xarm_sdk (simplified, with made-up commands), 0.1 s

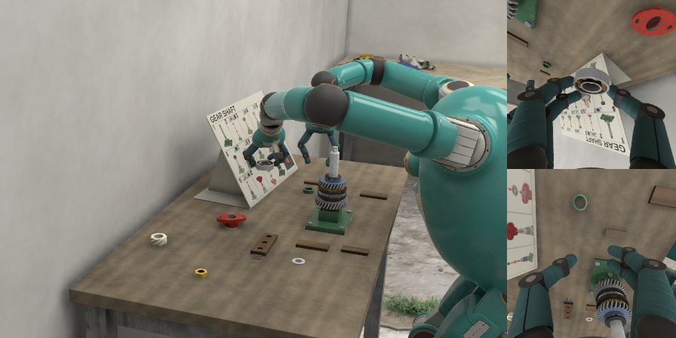R 457 -140 137, 1 0 -100, -98 -21 -1, 44, tips 0 -30 145, 12 31 146, -12 31 146. L 571 49 175, 25 -53 -81, 82 56 -12, 41, tips 0 31 145, 12 -32 147, -12 -22 145. Camera 60 1807 766, 28 -91 -32, -95 -30 3
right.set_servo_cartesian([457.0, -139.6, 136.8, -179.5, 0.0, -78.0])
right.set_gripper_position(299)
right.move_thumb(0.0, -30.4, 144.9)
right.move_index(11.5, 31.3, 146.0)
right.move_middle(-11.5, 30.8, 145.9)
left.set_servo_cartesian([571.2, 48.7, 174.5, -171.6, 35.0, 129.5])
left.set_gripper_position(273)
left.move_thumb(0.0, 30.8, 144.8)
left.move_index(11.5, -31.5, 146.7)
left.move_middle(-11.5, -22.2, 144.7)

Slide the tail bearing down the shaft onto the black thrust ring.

right.set_servo_cartesian([477.4, -178.4, 106.4, -179.4, 0.0, -78.8])
right.set_gripper_position(320)
right.move_thumb(0.0, -32.7, 145.7)
right.move_index(11.5, 32.4, 147.2)
right.move_middle(-11.5, 31.5, 147.0)
left.set_servo_cartesian([528.5, 36.9, 206.2, -171.2, 34.8, 121.3])
left.set_gripper_position(175)
left.move_thumb(0.0, 18.2, 141.8)
left.move_index(11.5, -18.1, 143.7)
left.move_middle(-11.5, -19.3, 143.9)
